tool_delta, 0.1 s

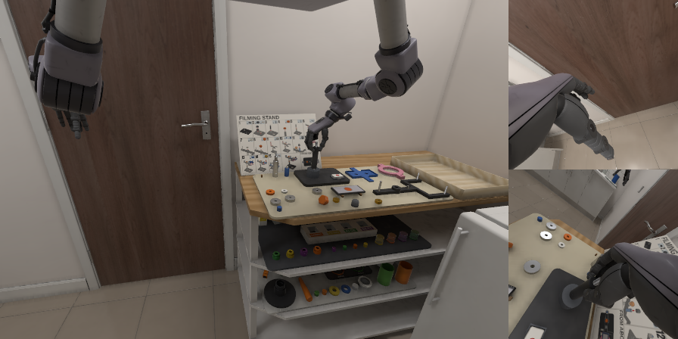R 275 314 998, 1 100 0, -100 1 -7, 17, tips 15 29 124, 22 62 125, 5 62 125, -11 40 61, -27 38 55. L -599 199 806, 0 100 0, 44 0 -90, 96, tips 15 12 123, 26 -105 124, 5 -106 125, -16 -106 122, -40 -102 103. Base. Camera 471, 0 38 92, 100 -1 0

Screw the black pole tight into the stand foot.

R500500501499499554485t502519494i499492497m500490496r500501497l500500499 L500500500 B500500500
